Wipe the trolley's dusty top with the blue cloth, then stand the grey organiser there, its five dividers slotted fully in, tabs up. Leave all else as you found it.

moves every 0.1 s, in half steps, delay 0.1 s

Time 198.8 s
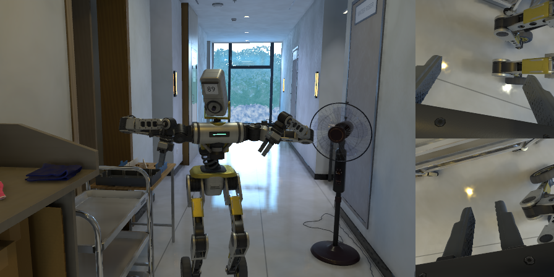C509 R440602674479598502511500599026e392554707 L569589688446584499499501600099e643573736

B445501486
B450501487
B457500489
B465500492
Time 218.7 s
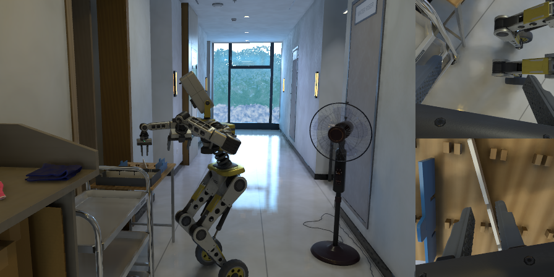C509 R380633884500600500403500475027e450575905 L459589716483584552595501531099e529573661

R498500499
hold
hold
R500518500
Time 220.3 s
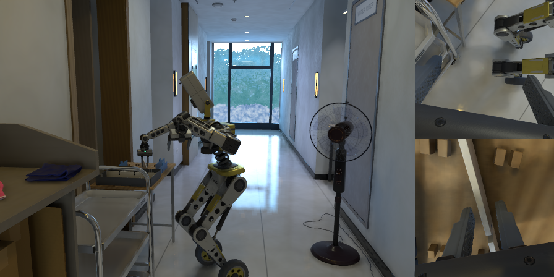C509 R380654885500600500403500474027e445573904 L459589716483584552595501531099e529573661

hold
hold
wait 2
R500482500
R500460500
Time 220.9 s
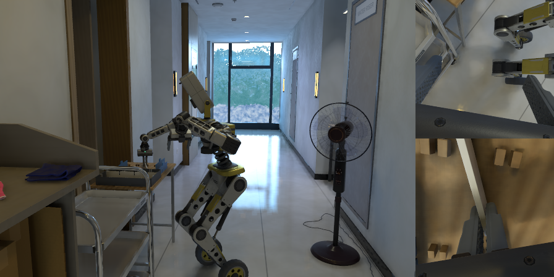C509 R380654885500600500403500474006e445573904 L459589716483584552595501531099e529573661

R500436500
R498420499
R499412497
R499414490500506500500
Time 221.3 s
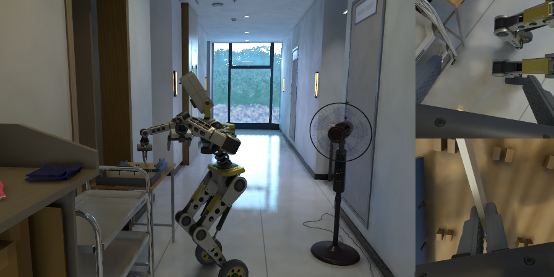C509 R380642885499600500403500474006e449574905 L459589716483584552595501531099e529573661

R495430463500524500500
R493450434499544497500
R489476414499560497500
R486494403500568500500
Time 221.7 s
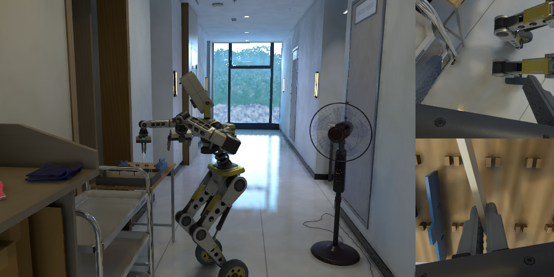C509 R379627877500600500400500491006e447573904 L459589716483584552595501531099e529573661

R487504396500572500500
R489504397500574500500
R489504397500574500500
R487504396497572501500e439476454
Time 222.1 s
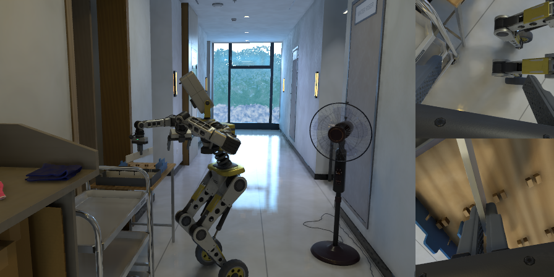C509 R377626859500600501407500536006e435569899 L459589716483584552595501531099e529573661

R485502395497572501500e439472450
R487502396499574502500e438472442
R487502396500574500500
R486502398500572500500
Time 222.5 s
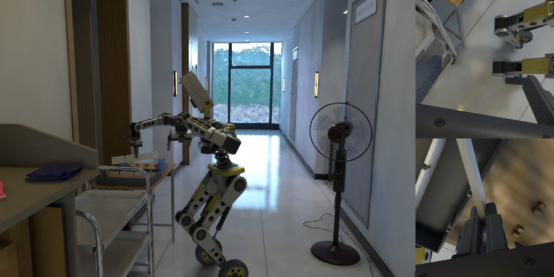C509 R374627837500600500438500578006e421564888 L459589716483584552595501531099e529573661

R488504399498572499500
R487504396497570501500
R487502392499556502500
R487504392499538502500
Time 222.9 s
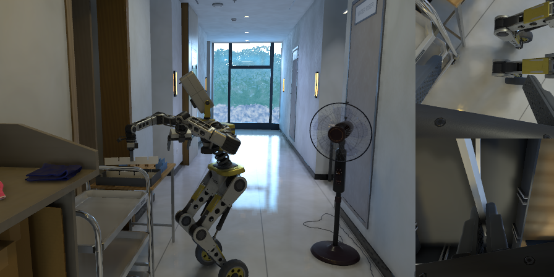C509 R371628814501600500487500599006e409561872 L459589716483584552595501531099e529573661

R488516411500520500500e468500418
R491526438e480502438
R495534468
R499534486
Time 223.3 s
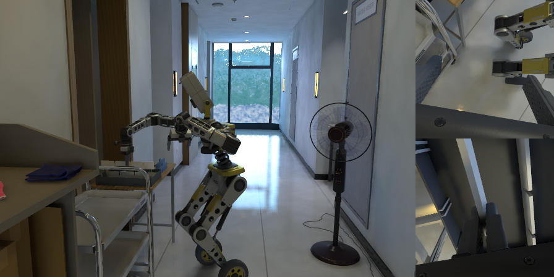C509 R369632793501600501512499599006e402561854 L459589715483584552595501531099e529573661

R499524497
hold
hold
hold
